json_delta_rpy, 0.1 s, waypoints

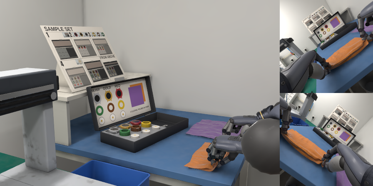R 523 -19 28, 36 23 -90, 83 36 42, 0, tips 15 40 124, 24 52 126, 7 54 125, -10 42 58, -22 41 53. L 464 170 28, 43 -2 -90, -90 -11 -42, 0, tips 14 -40 124, 24 -52 126, 6 -55 124, -10 -42 58, -21 -41 52. Base. Camera 27 961 432, 69 -70 -20, -71 -70 0

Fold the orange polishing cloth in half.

{"right": {"position": {"x": 0.0, "y": 0.0, "z": 2.0}, "grip": 0.46, "thumb": {"thumb_x": 0.0, "thumb_y": -23.0, "thumb_z": 0.0}, "index": {"index_x": -0.7, "index_y": 24.3, "index_z": -0.7}, "middle": {"middle_x": -1.2, "middle_y": 22.0, "middle_z": -0.1}, "ring": {"ring_x": 0.0, "ring_y": -1.0, "ring_z": 5.0}, "little": {"little_x": 1.0, "little_y": -2.0, "little_z": 6.0}}, "left": {"position": {"x": 0.0, "y": 0.0, "z": 2.0}, "grip": 0.44, "thumb": {"thumb_x": 0.7, "thumb_y": 21.7, "thumb_z": 0.1}, "index": {"index_x": 0.0, "index_y": -24.0, "index_z": -1.0}, "middle": {"middle_x": 0.0, "middle_y": -20.4, "middle_z": 0.5}, "ring": {"ring_x": 0.0, "ring_y": 1.0, "ring_z": 5.0}, "little": {"little_x": 1.0, "little_y": 2.0, "little_z": 6.0}}, "base": {"forward": -0.1, "left": 0.0, "turn_left": -0.1}}
